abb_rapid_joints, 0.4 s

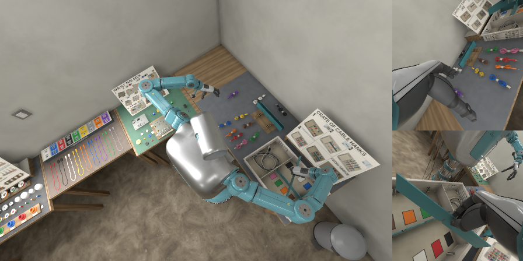R joints 77 68 -90 76 124 -84 -113, 398 -409 170, 2 1 -100, -40 92 0, 0, tips 15 40 124, 21 53 125, 4 54 124. L joints 44 107 -45 133 99 -41 -4, 348 345 308, 0 0 -100, -83 56 0, 96, tips 15 12 123, 21 -106 124, 4 -106 125. Torso joints 375. Base. Camera -43 -287 1450, 12 40 -91, 76 -62 -17
T_ROB_R: MoveAbsJ [77.5,68.0,-90.5,75.7,123.6,-84.0,-113.4], vmax, fine, tool0;
T_ROB_R: g_MoveTo 0.0;
T_ROB_R: Set_thumb [15.0,39.9,123.7];
T_ROB_R: Set_index [20.8,52.7,124.9];
T_ROB_R: Set_middle [4.1,53.6,124.5];
T_ROB_L: MoveAbsJ [43.9,106.6,-44.9,133.4,98.7,-41.1,-3.7], vmax, fine, tool0;
T_ROB_L: g_MoveTo 96.0;
T_ROB_L: Set_thumb [15.2,12.0,123.1];
T_ROB_L: Set_index [21.2,-105.7,124.2];
T_ROB_L: Set_middle [4.1,-106.2,125.3];
Set_torso [374.8];
Set_base [0.0,0.0,0.0];

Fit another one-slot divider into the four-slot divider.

T_ROB_R: MoveAbsJ [72.4,80.2,-88.5,77.5,129.5,-72.7,-106.0], vmax, fine, tool0;
T_ROB_R: Set_thumb [17.0,53.8,118.7];
T_ROB_R: Set_index [20.4,43.9,121.6];
T_ROB_R: Set_middle [4.4,50.3,122.8];
T_ROB_L: MoveAbsJ [43.9,106.5,-44.8,133.4,98.6,-41.1,-3.6], vmax, fine, tool0;
Set_base [0.0,0.1,0.0];
